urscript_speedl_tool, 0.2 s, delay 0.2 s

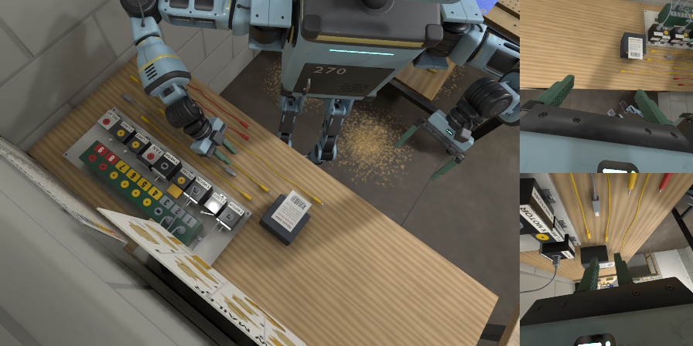R -22 996 398, 60 74 -29, 43 0 90, 28. L 467 809 329, -43 81 -40, -68 1 73, 110. Base. Camera 1140, 7 94 33, 100 -7 0

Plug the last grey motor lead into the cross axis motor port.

speedl(in_tool([0.071, -0.001, 0.073, 0.11, -0.03, 0.15]), a=5) # right
rq_move(190) # right
speedl(in_tool([0.000, 0.000, 0.000, 0.00, 0.00, 0.00]), a=5) # left
rq_move(0) # left
set_base([0.000, 0.000, 0.00])
